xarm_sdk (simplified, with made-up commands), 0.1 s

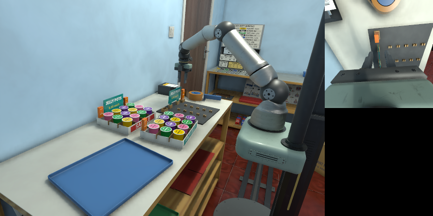R 605 -290 930, 0 0 -100, -100 7 0, 34. Base. Camera 50 1029 1262, 44 -83 -35, -87 -48 4
arm.set_servo_cartesian([605.4, -289.6, 930.0, 179.8, 0.1, -93.8])
arm.set_gripper_position(260)
base.move(0.0, 0.0, 0.0)

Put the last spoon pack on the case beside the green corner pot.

arm.set_servo_cartesian([608.0, -318.6, 917.3, 179.8, 0.0, -93.9])
base.move(0.0, 0.1, 0.0)
